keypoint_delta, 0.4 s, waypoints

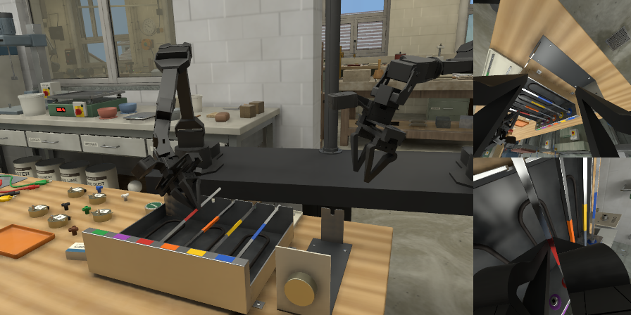R -115 347 794, 44 69 -58, 64 -69 -34, 5. L 237 245 698, -34 94 -1, 0 -1 -100, 65. Camera 1239, -1 28 96, 100 5 0

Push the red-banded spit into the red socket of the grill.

R498499492502498499496504502 L500500500500500500500500500
